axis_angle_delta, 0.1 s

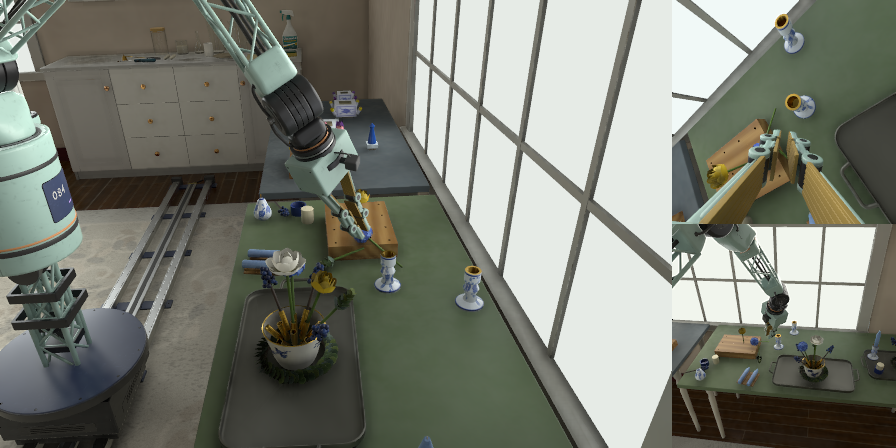R 939 -310 142, 37 24 -90, -61 -67 -43, 13. Base. Camera 849 -1296 689, 4 88 -48, 100 -6 -3

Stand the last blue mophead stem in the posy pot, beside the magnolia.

position: 2.4 3.3 -2.2; rotation: 0.24 0.24 -0.94 6.3
base: 0.0 0.0 0.0
